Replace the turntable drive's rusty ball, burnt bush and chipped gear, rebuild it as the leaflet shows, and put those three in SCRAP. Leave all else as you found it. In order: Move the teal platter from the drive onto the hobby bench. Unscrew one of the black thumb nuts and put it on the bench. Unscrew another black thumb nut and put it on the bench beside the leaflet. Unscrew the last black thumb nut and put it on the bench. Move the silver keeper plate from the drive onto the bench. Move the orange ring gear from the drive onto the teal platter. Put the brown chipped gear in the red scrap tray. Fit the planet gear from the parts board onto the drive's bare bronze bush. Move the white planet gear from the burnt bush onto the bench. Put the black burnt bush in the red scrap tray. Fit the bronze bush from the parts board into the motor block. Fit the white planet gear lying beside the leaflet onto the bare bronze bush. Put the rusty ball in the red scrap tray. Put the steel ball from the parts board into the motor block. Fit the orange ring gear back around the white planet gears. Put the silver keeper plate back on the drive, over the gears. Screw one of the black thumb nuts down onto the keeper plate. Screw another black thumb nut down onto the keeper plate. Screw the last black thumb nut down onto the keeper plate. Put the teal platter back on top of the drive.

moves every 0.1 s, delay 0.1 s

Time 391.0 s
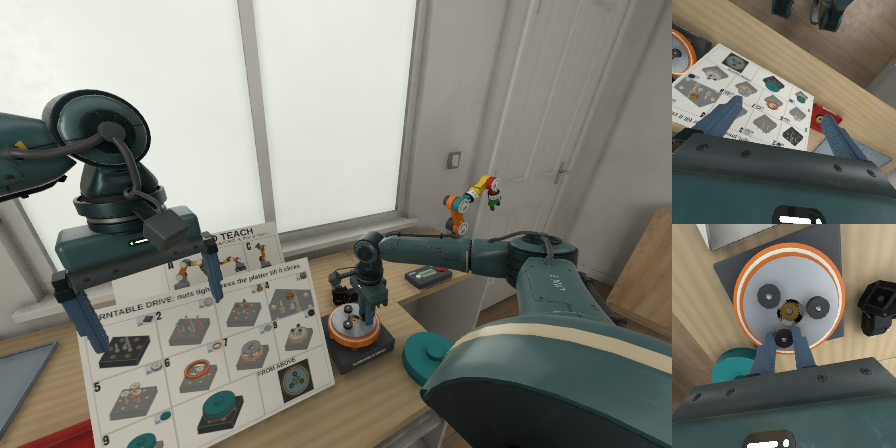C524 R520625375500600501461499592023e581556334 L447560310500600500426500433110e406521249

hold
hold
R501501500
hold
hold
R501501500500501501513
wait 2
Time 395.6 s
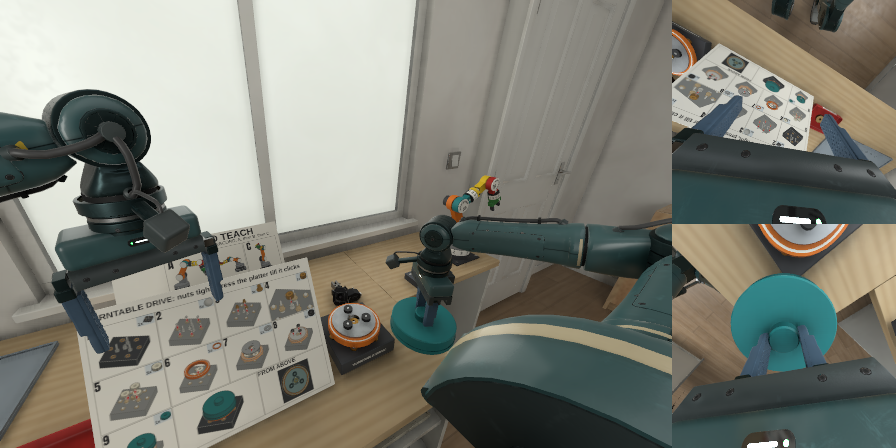C524 R545607363500600500480500598039e602542315 L447559310500600500426500433110e406521249

R437495524500448500500
R438502523500448501500
R440506521500451501500
R454512516501463500500
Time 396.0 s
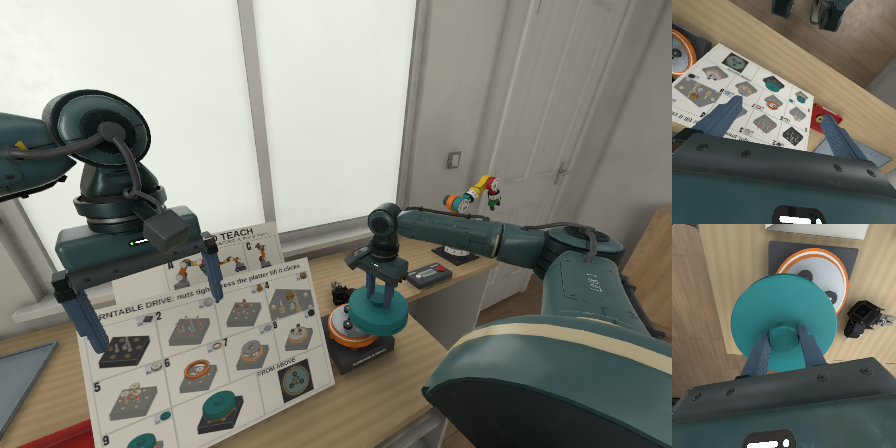C524 R520607372500600499419500559039e584553333 L447560310500600500426500433110e406521249

R471516510501476500500
R488512505501488500500
hold
R500500500
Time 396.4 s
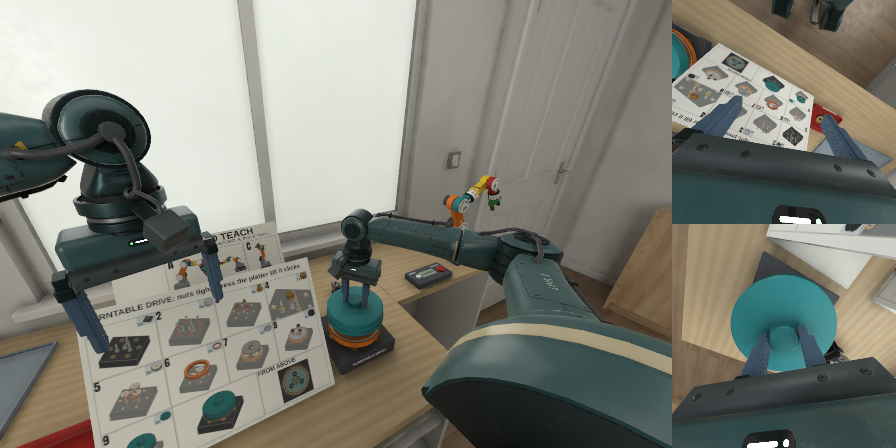C524 R512612375500600501408500539039e577556337 L447560310500600500426500433110e406521249

hold
R500501500
R500509501
R500518501499500501500
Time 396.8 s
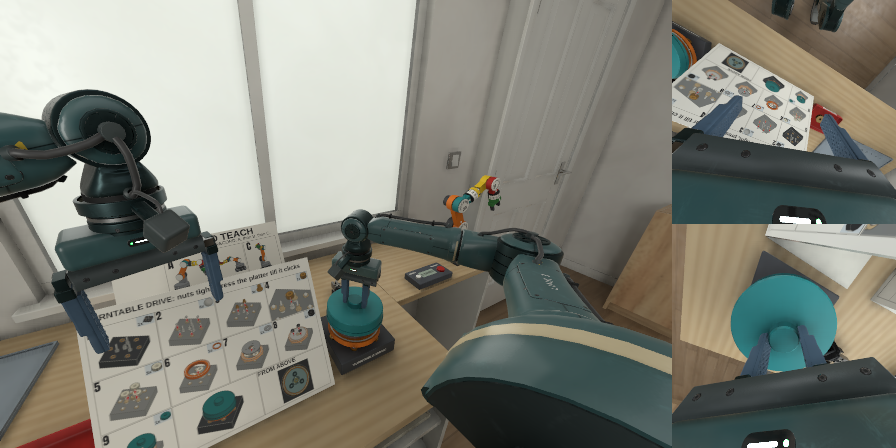C524 R512613376500600501408500539039e577557337 L447560310500600500426500433110e406521249

R501518500
R500512499
R500507499
R500505500e499498501
